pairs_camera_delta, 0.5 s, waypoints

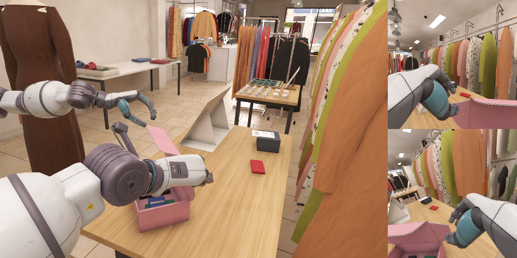R -24 126 618, -4 40 92, 99 -13 10, 28, tips 21 34 154, 30 82 155, 6 82 154. L -179 -39 927, 67 74 8, -65 64 -41, 28, tips 21 -34 153, 30 -82 155, 6 -84 155. Base. Camera 581, 4 -92 -38

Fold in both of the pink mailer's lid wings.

R: position x=+12 y=+2 z=+7 rotation rx=+2.6 ry=+5.4 rz=+4.6 grip=-1 thumb thumb_x=+0 thumb_y=+1 thumb_z=+0 index index_x=+0 index_y=+0 index_z=+0 middle middle_x=+0 middle_y=-1 middle_z=+0 | L: position x=+20 y=+16 z=+42 rotation rx=-20.9 ry=-0.7 rz=+12.5 grip=-2 thumb thumb_x=+0 thumb_y=+0 thumb_z=+1 index index_x=+0 index_y=+0 index_z=+0 middle middle_x=+0 middle_y=+2 middle_z=-1 | base forward=+0 left=+0 turn_left=+0.0
